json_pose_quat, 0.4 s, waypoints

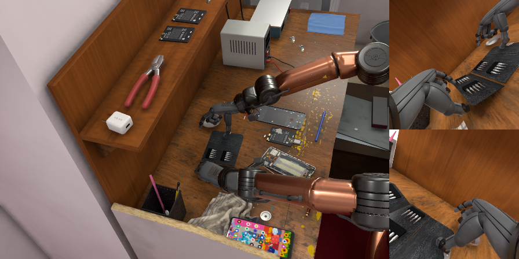R 772 -17 28, 29 44 -85, 94 2 33, 47, tips 12 -1 102, 12 80 104, 5 37 62, -8 34 55. L 717 158 30, 27 -26 -93, -93 17 -32, 34, tips 12 -7 104, 14 -72 105, 5 -37 62, -8 -34 56. Camera 409 752 962, 33 -59 -73, -93 -35 -13
{"right": {"position": [0.772, -0.017, 0.028], "rotation": [0.041, -0.645, -0.714, -0.270], "gripper": 0.047, "thumb": [0.012, -0.001, 0.102], "index": [0.012, 0.080, 0.104], "middle": [0.005, 0.037, 0.062], "ring": [-0.008, 0.034, 0.055]}, "left": {"position": [0.717, 0.158, 0.030], "rotation": [0.026, -0.616, 0.764, -0.188], "gripper": 0.034, "thumb": [0.012, -0.007, 0.104], "index": [0.014, -0.072, 0.105], "middle": [0.005, -0.037, 0.062], "ring": [-0.008, -0.034, 0.056]}}

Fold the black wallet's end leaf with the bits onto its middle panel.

{"right": {"position": [0.772, -0.016, 0.023], "rotation": [0.039, -0.645, -0.714, -0.270], "gripper": 0.046, "thumb": [0.009, 0.000, 0.102], "index": [0.013, 0.080, 0.104], "ring": [-0.009, 0.034, 0.055]}, "left": {"position": [0.717, 0.144, 0.049], "rotation": [0.034, -0.638, 0.747, -0.186], "gripper": 0.035, "thumb": [0.012, -0.006, 0.104], "index": [0.015, -0.072, 0.105], "middle": [0.005, -0.037, 0.063], "ring": [-0.008, -0.033, 0.056]}}
